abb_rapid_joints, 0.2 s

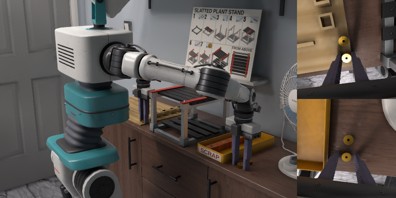R joints 78 68 -100 97 -97 70 -152, 431 -394 15, -1 0 -100, 6 -100 0, 41. L joints 85 51 -110 117 -104 70 -107, 377 215 23, 0 0 -100, 6 -100 0, 26. Torso joints 388. Base. Camera -528 -1361 642, 49 83 -27, 86 -51 -2
T_ROB_R: MoveAbsJ [77.8,67.8,-99.8,96.9,-97.3,70.0,-152.5], vmax, fine, tool0;
T_ROB_R: g_MoveTo 41.0;
T_ROB_L: MoveAbsJ [85.2,51.0,-110.3,117.0,-104.4,70.3,-107.5], vmax, fine, tool0;
T_ROB_L: g_MoveTo 26.0;
Set_torso [387.5];
Set_base [0.0,0.0,0.0];

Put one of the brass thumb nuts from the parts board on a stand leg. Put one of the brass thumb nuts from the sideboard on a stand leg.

T_ROB_R: g_MoveTo 0.0;
T_ROB_L: g_MoveTo 0.0;
